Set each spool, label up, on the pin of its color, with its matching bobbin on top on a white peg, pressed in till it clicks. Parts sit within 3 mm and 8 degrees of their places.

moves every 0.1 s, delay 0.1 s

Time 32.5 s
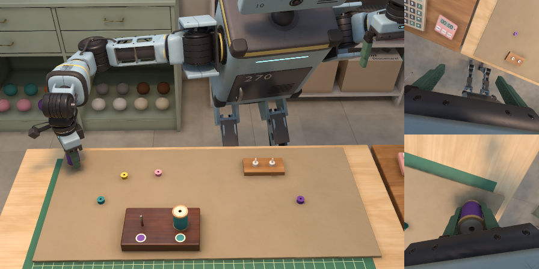C541 R400738495501600500448501585039e409692570 L615659507501600501402501480110e669641549

R528484468500495501500
R531488464500494500500
R532489463500494499500
R532489463500495500500
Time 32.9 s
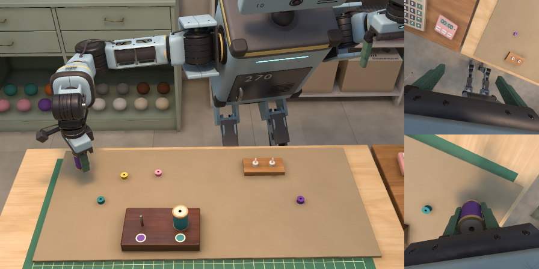C541 R411732483500600500441500581039e410688559 L615659506501600501402501480110e669641549

R533489462500494500500
R533489462500494500500
R533490462500495500500
R533490462499495500500e518486461 Le500500500
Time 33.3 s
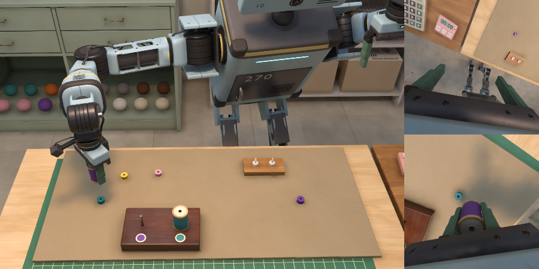C541 R425727466500600500435500576039e414684541 L615659506501600501402501480110e669641549

R532489463499494500500
R532488463499494500500
R533490463500494500500
R531492464500494500500
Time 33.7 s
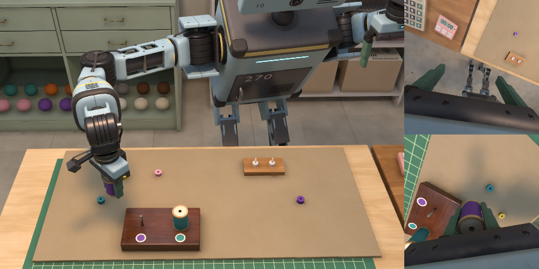C541 R440723450500600500428500570039e424678524 L615659507501600500402501480110e669641549

R525497470499494500500
R518501479499495500500
R509502490
R503501497
